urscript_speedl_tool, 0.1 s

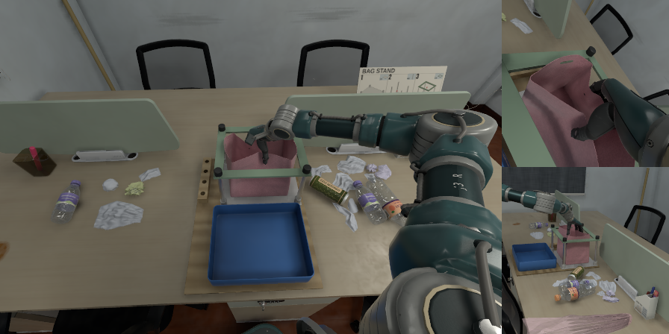R 23 541 535, 0 100 1, -54 -1 84, 77, tips 15 1 124, 21 93 126, 4 93 125, -12 93 121, -28 93 108. Base. Head -24 49. Camera 1470, 0 76 65, 100 0 0

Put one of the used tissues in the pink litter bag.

speedl(in_tool([-0.005, 0.001, -0.177, 0.00, 0.00, 0.00]), a=5)
rq_move(51)
set_thumb([0.000, 0.000, 0.000])
set_index([0.000, 0.000, 0.000])
set_middle([0.000, 0.000, 0.000])
set_ring([0.000, 0.000, 0.000])
set_little([-0.002, 0.010, -0.004])
set_base([0.000, 0.000, 0.00])
set_head([0.00, 0.00])
